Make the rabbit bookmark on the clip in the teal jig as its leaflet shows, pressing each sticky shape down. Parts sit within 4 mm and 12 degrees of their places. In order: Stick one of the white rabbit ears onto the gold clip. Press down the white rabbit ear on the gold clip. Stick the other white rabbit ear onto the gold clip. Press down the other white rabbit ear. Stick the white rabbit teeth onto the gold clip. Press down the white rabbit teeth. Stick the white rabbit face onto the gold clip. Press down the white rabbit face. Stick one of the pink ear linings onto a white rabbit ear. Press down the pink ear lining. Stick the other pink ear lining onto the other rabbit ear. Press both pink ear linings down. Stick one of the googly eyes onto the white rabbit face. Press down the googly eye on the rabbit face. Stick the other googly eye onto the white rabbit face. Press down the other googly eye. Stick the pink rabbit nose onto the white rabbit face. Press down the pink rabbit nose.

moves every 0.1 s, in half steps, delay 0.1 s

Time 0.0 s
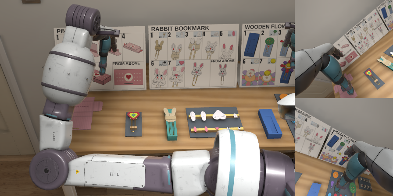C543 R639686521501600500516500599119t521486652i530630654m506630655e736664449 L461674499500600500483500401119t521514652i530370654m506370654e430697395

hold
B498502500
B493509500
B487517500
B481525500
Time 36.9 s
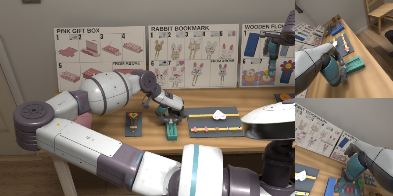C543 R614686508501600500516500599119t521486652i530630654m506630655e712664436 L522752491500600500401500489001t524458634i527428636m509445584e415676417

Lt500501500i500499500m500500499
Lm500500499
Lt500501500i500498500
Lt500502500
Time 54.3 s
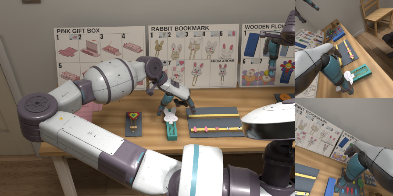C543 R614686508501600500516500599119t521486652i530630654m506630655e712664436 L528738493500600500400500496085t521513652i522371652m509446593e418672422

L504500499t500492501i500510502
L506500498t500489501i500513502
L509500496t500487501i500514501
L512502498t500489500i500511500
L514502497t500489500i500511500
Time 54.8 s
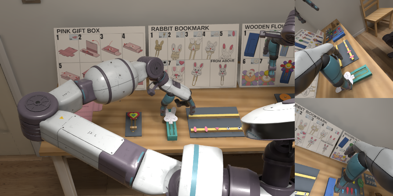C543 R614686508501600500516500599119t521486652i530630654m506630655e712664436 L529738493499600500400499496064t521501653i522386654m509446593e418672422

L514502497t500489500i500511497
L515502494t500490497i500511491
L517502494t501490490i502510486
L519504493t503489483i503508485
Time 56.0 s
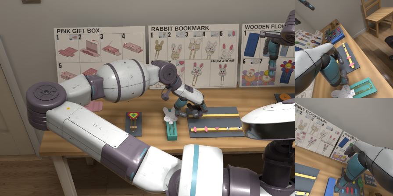C543 R614686508501600500516500599119t521486652i530630654m506630655e712664436 L542741489499600500400499495012t524466634i526421635m509446593e423668430

L527508492499498498500t501496497i502508496m500500497
L525508492t500501500i500500501m499500500
L525510492t500497501i500498502
L525510492t500500501i500498501m500500501
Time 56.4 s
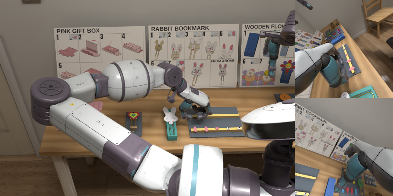C543 R614686508501600500516500599119t521486652i530630654m506630655e712664436 L547743487500600499400500494007t524463632i527425635m508446592e425666433

L525510492t501493497i501507496m500500497
L523510493t500498500i500499500m500499500
L521512494502498499500m500500501
L519510495i499495502
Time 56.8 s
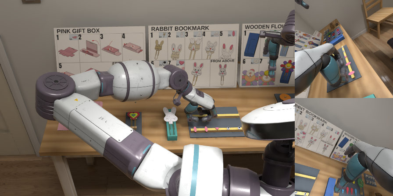C543 R614686508501600500516500599119t521486652i530630654m506630655e712664436 L552745486500600500400500494004t525460632i527426634m508446592e428665437

L519510493e512502515
L517510494500500500500e509504513
L515510494
L512510498
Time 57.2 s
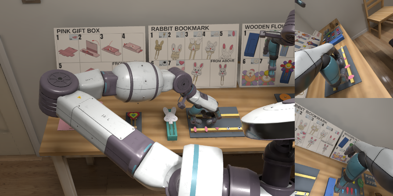C543 R614686508501600500516500599119t521486652i530630654m506630655e712664436 L556747485500600500400500493006t525461633i526422635m508446593e430664440

L510508498
L507508497500498500500
L507508497
L506506498
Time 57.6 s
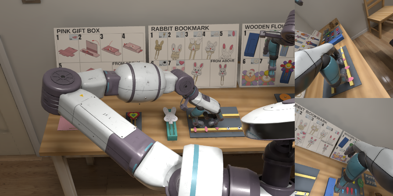C543 R614686508501600500516500599119t521486652i530630654m506630655e712664436 L558749484499600500400499492006t525461633i526422635m508446593e432664442

L504504500
L502502499
hold
hold
hold
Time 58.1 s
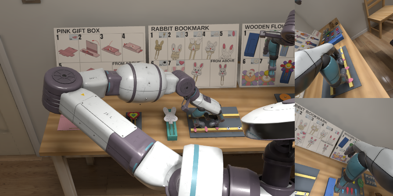C543 R614686508501600500516500599119t521486652i530630654m506630655e712664436 L558750484500600500400500492006t525461633i526422635m508446593e432664443

hold
L500508496
L500514489
L500520489
L501518491
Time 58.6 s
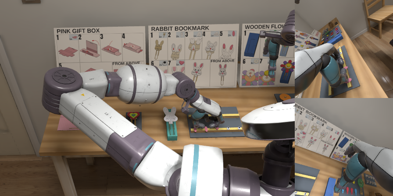C543 R614686508501600500516500599119t521486652i530630654m506630655e712664436 L558752483500600500400500492006t524461633i526422635m508446593e432664443

L500516496
L499510498
L500506500
hold
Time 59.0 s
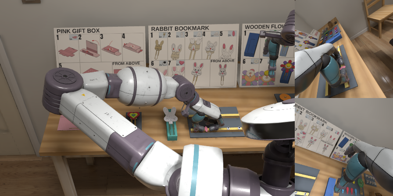C543 R614686508501600500516500599119t521486652i530630654m506630655e712664436 L558754482500600500400500492006t524461633i526423635m508446593e432665443

Lt500495500i500503500
Lt500494500i501504501
hold
Lt500497500i501504501
Lt500502500i500504500
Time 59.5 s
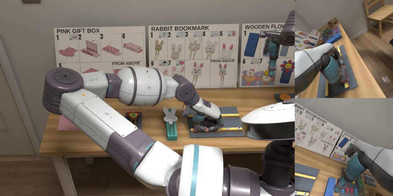C543 R614686508501600500516500599119t521486652i530630654m506630655e712664436 L559754482500600500400500492000t524456633i527426635m508446593e432665443

Li500505500
Li500505500
Lt500499500i500501500
Lt500496499i500502499m500500497
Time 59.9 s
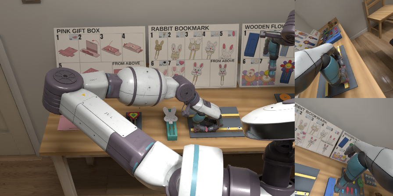C543 R615686508501600500516500599119t521486652i530630654m506630655e712664436 L559754482500600500400500492000t524458633i527430635m508446593e432665443

Lm500501496
Lt500496499i500503499m500500496
Lm500500496
Lm500500496
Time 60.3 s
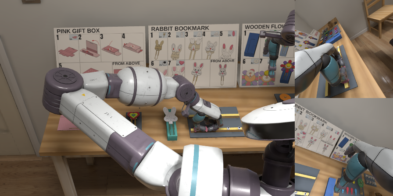C543 R614686508501600500516500599119t521486652i530630654m506630655e712664436 L559754482500600500400500492000t524456633i527429635m509446589e432665443

Lm500500496
hold
Lm500500497
hold
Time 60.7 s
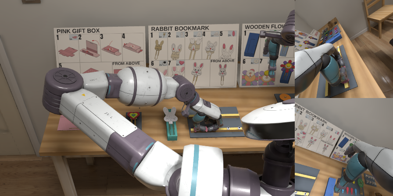C543 R614686508501600500516500599119t521486652i530630654m506630655e712664436 L559754482500600500400500492000t524456633i527429635m509446584e432665443

L498502501m500499497
L498500501
L498498501
L498496501
L498492501
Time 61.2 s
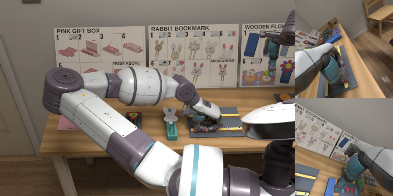C543 R614686508501600500516500599119t521486652i530630654m506630655e712664436 L559754482500600500400500492000t524456634i527429636m509445581e432665443

L500486500
L497478503500498500500t501498499i501502499m500500502
L488470509500494500500m500500503
L469468519500492500500
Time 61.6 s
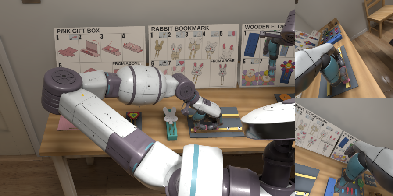C543 R614686508501600500516500599119t521486652i530630654m506630655e712664436 L558751482500600500400500492000t524456634i527429636m509445581e432664442

L446470534500490500500i500502499m500500502
L427478545500488500500
L420486553500486500500
L416492554498486501500
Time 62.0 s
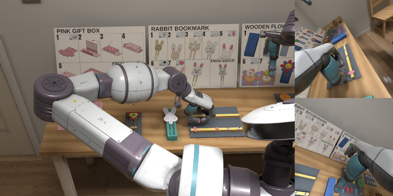C543 R614686508501600500516500599119t521486652i530630654m506630655e712664436 L549745488500600500401500485000t524456634i527429636m509445584e426665434

L414498555498486501500e471528458
L418504553501488502500e476530464
L423508549501488502500t500497499i500503499
L435510542501488502500t500496498
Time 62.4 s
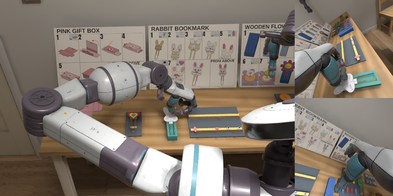C543 R614686508501600500516500599119t521486652i530630654m506630655e712664436 L531745499500600500403500476000t524456634i527430636m509445584e419671425

L452510531501490502500t500497499
L469508520501492502500
L485506510
L493504505
